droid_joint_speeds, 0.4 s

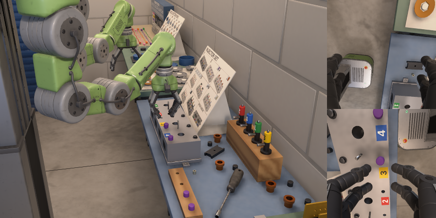R joints -47 -2 64 51 120 148 -11, 390 139 142, -1 0 -100, -100 2 1, 33, tips 18 -24 146, 18 24 147, -18 24 146, -18 -25 147. L joints 60 -11 85 43 111 158 -124, 295 570 200, 0 0 -100, 100 9 0, 126, tips 18 74 147, 18 -74 147, -18 -74 147, -18 74 147. Torso joints 739. Base. Camera 185 -1029 682, 16 90 -41, 98 -18 -2

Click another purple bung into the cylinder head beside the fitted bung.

[-0.02, -0.06, -0.02, -0.03, 0.16, -0.20, -0.50, 0.74, 0.000, 0.000, 0.000, 0.000, 0.000, 0.000, 0.000, 0.000, 0.000, 0.000, 0.000, 0.000, 0.00, 0.00, 0.00, 0.00, 0.00, 0.00, 0.00, 0.00, 0.000, 0.000, 0.000, 0.000, 0.000, 0.000, 0.000, 0.000, 0.000, 0.000, 0.000, 0.000, 0.000, 0.000, 0.000, 0.000]
